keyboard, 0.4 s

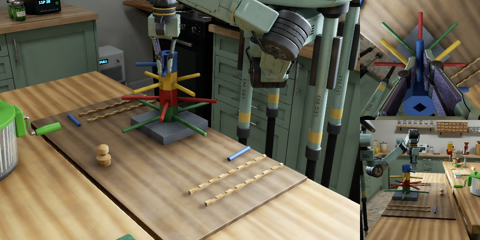R -46 382 1171, -1 100 0, -99 -1 11, 11. Base. Camera 621, 0 43 90, 100 1 0

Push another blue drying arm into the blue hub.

> w4 x4
